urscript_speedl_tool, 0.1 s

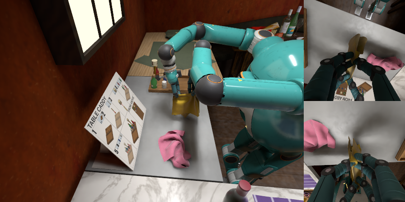R 108 535 745, 24 97 -4, 12 1 99, 0, tips 0 -6 145, 12 7 145, -12 5 146. L 190 523 740, -7 100 1, 15 2 -99, 0, tips 0 4 146, 12 -9 146, -12 -7 148. Base. Camera 711, -2 61 79, 100 4 0

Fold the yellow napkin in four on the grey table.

speedl(in_tool([0.036, 0.082, 0.122, 0.07, 0.15, -0.02]), a=5) # right
rq_move(255) # right
set_thumb([0.000, 0.000, 0.000]) # right
set_index([0.000, 0.000, 0.000]) # right
set_middle([0.000, 0.000, 0.000]) # right
speedl(in_tool([0.033, -0.073, 0.142, -0.03, -0.16, -0.09]), a=5) # left
rq_move(255) # left
set_thumb([0.000, 0.000, 0.000]) # left
set_index([0.000, 0.000, 0.000]) # left
set_middle([0.000, 0.000, 0.000]) # left
set_base([0.000, 0.000, 0.00])
